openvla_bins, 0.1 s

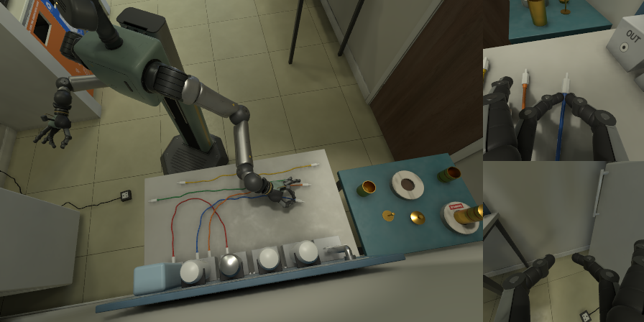R -908 -79 1191, -7 100 -4, -99 -7 9, 26, tips 0 -23 145, 23 102 129, 0 21 147, -23 103 129. L 234 171 1100, 80 36 49, -19 92 -35, 1, tips 0 12 144, 23 -84 142, 0 -7 146, -23 -98 133. Base. Camera 1138, -5 -40 -92

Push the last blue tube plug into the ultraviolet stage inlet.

128 128 128 128 128 128 54 128 128 128 128 128 128 128 128 128 128 128 128 113 133 118 132 137 145 0 128 132 130 128 129 129 128 122 132 128 130 129 128 128 128
